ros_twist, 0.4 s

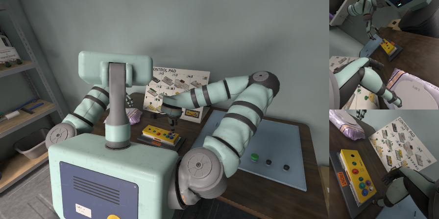R 457 -43 865, 0 1 -100, 98 22 1, 47, tips 12 9 104, 18 70 106, 3 68 106. L 583 307 879, 0 0 -100, 13 99 0, 81, tips 13 10 103, 18 -89 104, 3 -90 105. Base. Camera -127 -263 1342, 78 34 -52, 35 -93 -9

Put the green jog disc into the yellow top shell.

right_twist: {linear: {x: -0.004, y: -0.271, z: -0.014}, angular: {x: -0.01, y: 0.02, z: -1.50}}
right_gripper: {position: 0.049}
right_thumb: {thumb_x: 0.000, thumb_y: 0.000, thumb_z: 0.000}
right_index: {index_x: 0.000, index_y: 0.000, index_z: 0.000}
right_middle: {middle_x: 0.000, middle_y: 0.000, middle_z: 0.000}
left_twist: {linear: {x: -0.001, y: -0.001, z: 0.001}, angular: {x: 0.00, y: 0.00, z: 0.00}}
left_gripper: {position: 0.081}
left_thumb: {thumb_x: 0.000, thumb_y: 0.000, thumb_z: 0.000}
left_index: {index_x: 0.000, index_y: 0.000, index_z: 0.000}
left_middle: {middle_x: 0.000, middle_y: 0.000, middle_z: 0.000}
cmd_vel: {linear: {x: 0.000, y: 0.000}, angular: {z: 0.000}}
